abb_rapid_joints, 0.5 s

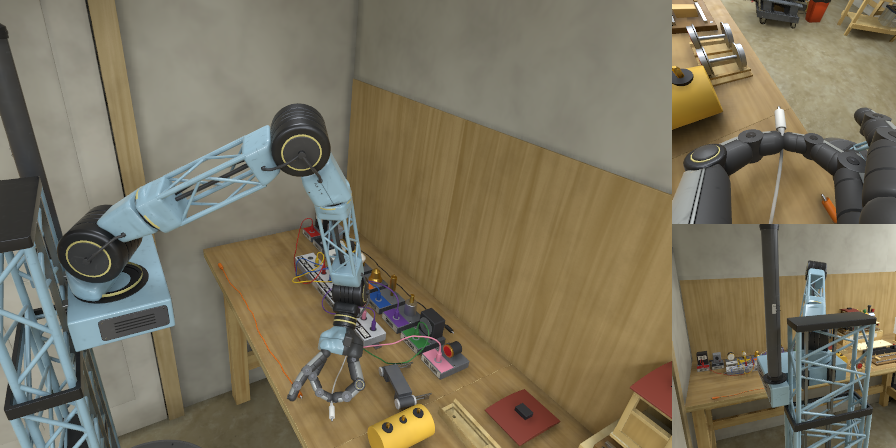R joints 26 55 11 113 -66 64 -112, 480 -328 83, -48 -60 -64, -84 51 16, 0, tips 0 -12 158, 30 94 176, 0 6 161, -30 95 176. Torso joints 664. Base. Camera 112 -981 973, 42 77 -47, 89 -46 5
MoveAbsJ [25.9,55.1,11.4,112.7,-66.1,63.7,-111.8], vmax, fine, tool0;
g_MoveTo 0.0;
Set_thumb [0.0,-12.1,158.2];
Set_index [30.3,94.3,176.2];
Set_middle [0.0,6.3,161.4];
Set_ring [-30.3,94.7,175.9];
Set_torso [663.6];
Set_base [0.0,0.0,0.0];

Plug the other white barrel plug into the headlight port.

MoveAbsJ [23.4,44.6,17.7,118.5,-61.9,61.5,-108.6], vmax, fine, tool0;
Set_thumb [0.0,5.0,147.2];
Set_index [30.3,94.2,176.6];
Set_middle [0.0,-20.7,140.4];
Set_ring [-30.3,94.9,175.7];
